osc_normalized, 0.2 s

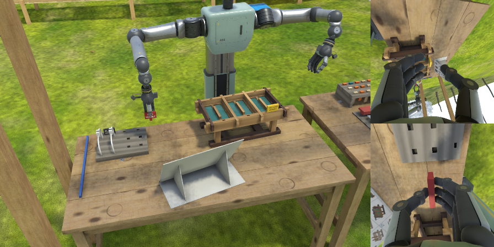R 369 -570 207, 0 -1 -100, -100 1 0, 6, tips 0 -13 144, 23 11 146, 0 10 147, -23 9 146. L 452 412 383, 29 -50 -82, 95 8 29, 34, tips 0 27 145, 23 -25 147, 0 -25 147, -23 -25 147. Base. Camera 1954 -604 1251, -80 12 -59, 19 98 -6

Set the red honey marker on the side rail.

[0.251, 0.239, 0.043, -0.005, 0.001, 0.015, 1.00, 0.000, 0.000, 0.000, 0.000, 0.000, 0.000, 0.000, 0.000, 0.000, 0.000, 0.000, 0.000, -0.002, 0.000, 0.001, 0.000, 0.000, 0.000, 0.46, 0.000, 0.000, 0.000, 0.000, 0.000, 0.000, 0.000, 0.000, 0.000, 0.000, 0.000, 0.000, 0.000, 0.000, 0.000]
